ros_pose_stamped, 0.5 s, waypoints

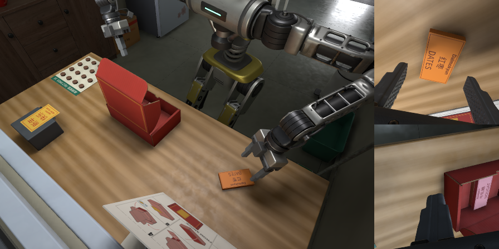R 346 -271 160, 9 43 -90, -34 86 38, 0. L 328 406 84, 28 -18 -94, 54 84 0, 74. Base. Camera 687 496 699, -41 -45 -79, -74 67 1
right_pose: {position: {x: 0.3457, y: -0.2707, z: 0.1604}, orientation: {x: -0.157, y: 0.961, z: 0.211, w: 0.082}}
right_gripper: {position: 0.0000}
left_pose: {position: {x: 0.3281, y: 0.4055, z: 0.0842}, orientation: {x: 0.277, y: 0.946, z: -0.048, w: 0.165}}
left_gripper: {position: 0.0741}
base: {forward: 0.0000, left: 0.0000, turn_left: 0.000}

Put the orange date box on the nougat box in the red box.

right_pose: {position: {x: 0.3458, y: -0.2708, z: 0.1603}, orientation: {x: -0.157, y: 0.961, z: 0.211, w: 0.082}}
left_pose: {position: {x: 0.3368, y: 0.4071, z: 0.0695}, orientation: {x: 0.286, y: 0.943, z: -0.049, w: 0.164}}
